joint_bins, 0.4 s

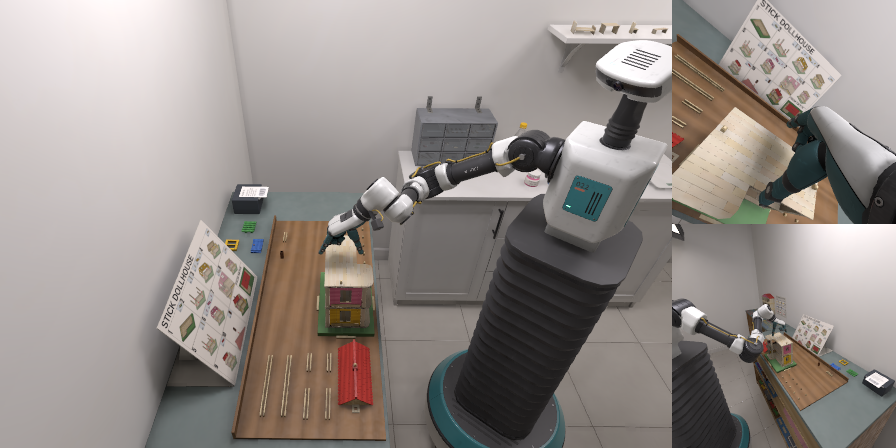R joints 7 53 112 23 -91 60, 438 -504 260, 2 -1 -100, 67 -74 2, 72, tips 15 -12 123, 15 105 124, 6 44 78, -10 40 69, -21 38 63. Torso joints 457. Base. Camera 1149 86 1119, -59 -50 -63, -65 76 0

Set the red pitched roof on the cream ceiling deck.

141 110 123 113 119 115 128 128 142 128 128 114 129 128 128 127 128 128 124 128 128 126 128 128 128 128
